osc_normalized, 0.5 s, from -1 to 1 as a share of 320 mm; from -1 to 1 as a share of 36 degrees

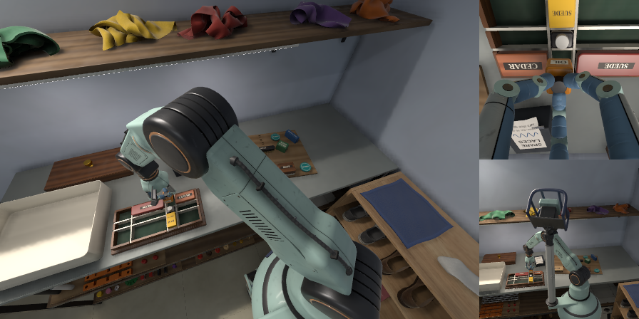R 433 374 119, 1 0 -100, 52 86 0, 14, tips 0 -15 146, 13 7 146, -14 8 146. Base. Head -18 53. Camera 39 187 765, 57 -19 -80, -32 -95 0

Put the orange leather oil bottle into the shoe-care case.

[-0.001, 0.009, -0.004, 0.011, -0.005, 0.014, 0.99, 0.000, 0.000, 0.000, 0.000, 0.000, 0.000, 0.000, 0.000, 0.000, 0.000, 0.000, 0.000, 0.000, 0.000]
